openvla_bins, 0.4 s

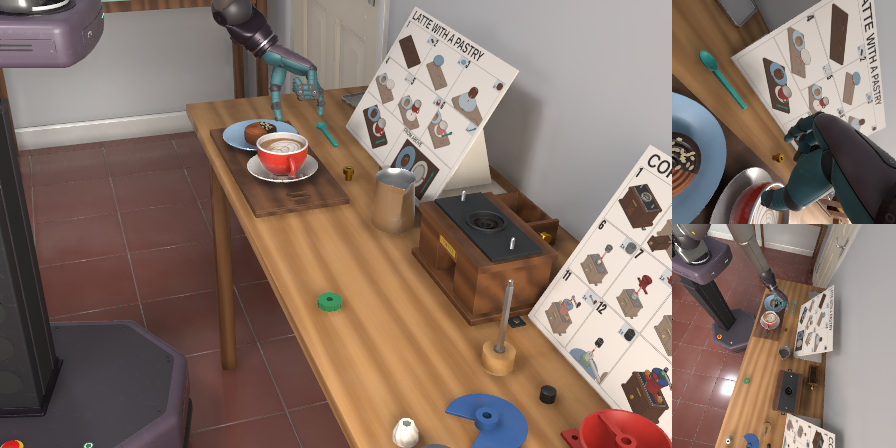R -71 -222 1562, 12 99 10, 94 -14 30, 48, tips 15 3 125, 15 89 125, 6 44 75, -9 40 66, -21 39 60. Base. Camera 1488, 3 -86 -50

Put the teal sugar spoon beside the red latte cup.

161 138 183 211 117 156 68 129 140 114 129 115 117 128 128 128 128 128 128 128 128 128 128 128 128
